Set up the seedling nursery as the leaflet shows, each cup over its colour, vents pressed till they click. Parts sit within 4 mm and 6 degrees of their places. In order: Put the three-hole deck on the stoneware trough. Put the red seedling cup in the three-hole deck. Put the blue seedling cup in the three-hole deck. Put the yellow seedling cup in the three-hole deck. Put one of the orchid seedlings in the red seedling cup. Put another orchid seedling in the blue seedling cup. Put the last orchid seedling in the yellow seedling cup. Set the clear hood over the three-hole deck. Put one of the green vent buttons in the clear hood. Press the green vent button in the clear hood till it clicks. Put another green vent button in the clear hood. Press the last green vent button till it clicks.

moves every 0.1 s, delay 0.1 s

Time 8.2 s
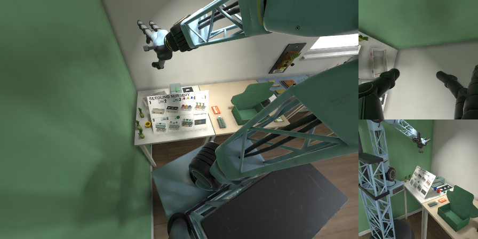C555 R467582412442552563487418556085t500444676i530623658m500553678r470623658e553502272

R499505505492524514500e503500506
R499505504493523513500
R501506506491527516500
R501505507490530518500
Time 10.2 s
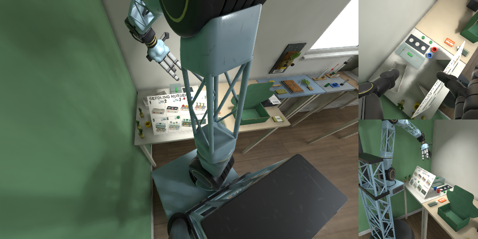C555 R485611423533590530566501425085t500444676i530623658m500553678r470623658e511505306

R503522499
R501513499500500500500
R500506500
hold
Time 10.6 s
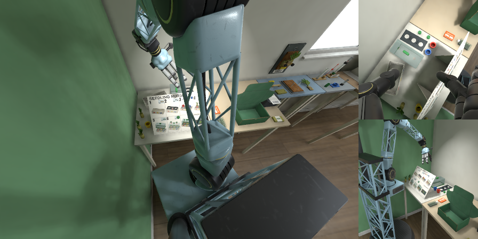C555 R487621422533591527563500422085t500444676i530623658m500553678r470623658e508506310

hold
hold
R501500502500498500500
R503500503500495500500
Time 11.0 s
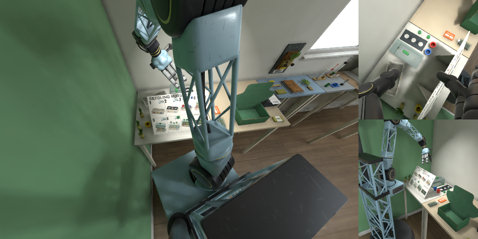C555 R487622422533591527563500422085t500444676i530623658m500553678r470623658e508506310

R505500505499491501500
R507500507499488501500
R510500509498484501500
R511501510498482501500
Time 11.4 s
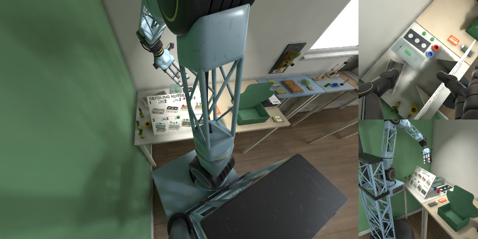C555 R489622425528591530574499433085t500444676i530623658m500553678r470623658e510506310

R511502511498481501500
R510503511499482501500
R509502510499483501500
R510501509499485501500
